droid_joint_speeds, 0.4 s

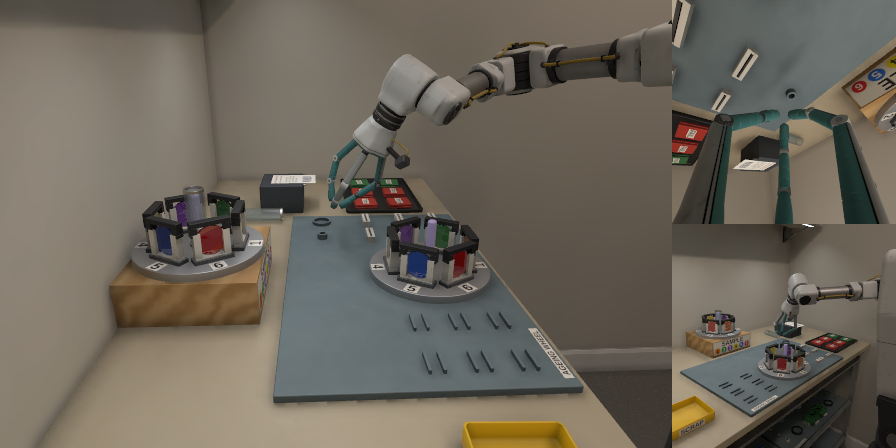R joints 79 62 -87 114 49 -80 45, 661 -365 95, 45 -23 -86, 89 25 39, 15, tips 0 -14 200, 12 7 199, -12 7 199. Torso joints 320. Base. Camera 679 570 414, -2 -93 -37, -100 2 0

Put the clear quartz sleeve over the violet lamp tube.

[-0.24, -0.03, -0.05, -0.50, -0.65, 0.57, 0.02, 0.91, 0.000, 0.000, 0.000, 0.000, 0.000, 0.000, 0.000, 0.000, 0.000, 0.000, 0.000, 0.000, 0.000]
